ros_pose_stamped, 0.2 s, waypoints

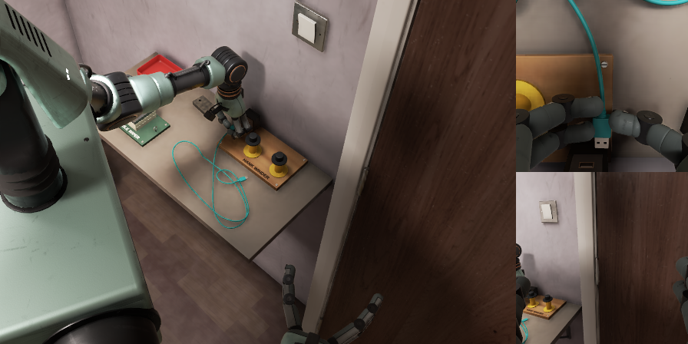R 411 -94 335, 70 71 7, 71 -70 4, 126, tips 0 -75 146, 12 74 147, -12 74 147. L 462 521 33, 2 0 -100, -37 93 -1, 7, tips 0 14 129, 12 -7 131, -12 -13 130. Base. Camera 134 -403 1195, 24 54 -81, 93 -38 2
right_pose: {position: {x: 0.4114, y: -0.0943, z: 0.3346}, orientation: {x: -0.625, y: -0.277, z: -0.679, w: 0.269}}
right_gripper: {position: 0.1261}
right_thumb: {thumb_x: 0.0000, thumb_y: -0.0749, thumb_z: 0.1456}
right_index: {index_x: 0.0115, index_y: 0.0736, index_z: 0.1467}
right_middle: {middle_x: -0.0115, middle_y: 0.0736, middle_z: 0.1467}
left_pose: {position: {x: 0.4619, y: 0.5214, z: 0.0325}, orientation: {x: -0.189, y: 0.982, z: -0.004, w: 0.009}}
left_gripper: {position: 0.0068}
left_thumb: {thumb_x: 0.0000, thumb_y: 0.0140, thumb_z: 0.1293}
left_index: {index_x: 0.0115, index_y: -0.0070, index_z: 0.1306}
left_middle: {middle_x: -0.0115, middle_y: -0.0128, middle_z: 0.1305}
base: {forward: 0.0000, left: 0.0000, turn_left: 0.000}

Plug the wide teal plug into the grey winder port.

right_pose: {position: {x: 0.4099, y: -0.0940, z: 0.3350}, orientation: {x: -0.625, y: -0.274, z: -0.681, w: 0.266}}
left_pose: {position: {x: 0.4703, y: 0.5190, z: 0.0345}, orientation: {x: -0.171, y: 0.985, z: -0.005, w: 0.012}}
left_gripper: {position: 0.0000}
left_thumb: {thumb_x: 0.0000, thumb_y: 0.0049, thumb_z: 0.1241}
left_index: {index_x: 0.0115, index_y: 0.0010, index_z: 0.1262}
left_middle: {middle_x: -0.0115, middle_y: -0.0049, middle_z: 0.1263}
base: {forward: -0.0002, left: 0.0000, turn_left: 0.000}
